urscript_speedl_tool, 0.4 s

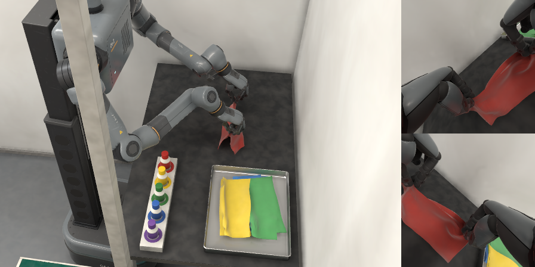R 153 1386 1291, 2 100 0, 100 -2 0, 0, tips 15 41 120, 23 46 123, 6 55 121, -14 43 57. L 178 1385 1465, 1 100 -1, -98 2 21, 0, tips 16 -35 122, 24 -49 124, 6 -52 122, -14 -43 56. Base. Camera 1492, 2 74 68, 100 -2 0

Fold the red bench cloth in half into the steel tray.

speedl(in_tool([-0.038, 0.024, -0.088, -0.06, 0.00, -0.08]), a=5) # right
rq_move(255) # right
set_thumb([0.000, 0.000, 0.000]) # right
set_index([0.000, 0.000, 0.000]) # right
set_middle([0.000, 0.000, 0.000]) # right
set_ring([0.000, 0.000, 0.000]) # right
speedl(in_tool([0.027, -0.010, -0.084, 0.05, -0.01, 0.02]), a=5) # left
rq_move(255) # left
set_thumb([0.000, 0.000, 0.000]) # left
set_index([0.000, 0.000, 0.000]) # left
set_middle([0.000, 0.000, 0.000]) # left
set_ring([0.000, 0.000, 0.000]) # left
set_base([0.000, 0.000, 0.000])
